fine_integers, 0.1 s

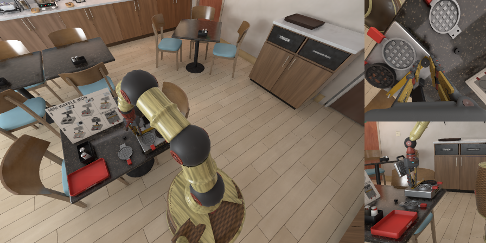R 633 -6 868, 0 0 -100, 82 57 1, 25. Camera 32 139 1732, 41 -42 -81, -71 -70 0
63338,-643,86774,14482,27844,76,2464

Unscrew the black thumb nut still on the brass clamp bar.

63212,-644,86792,7587,30476,69,1677
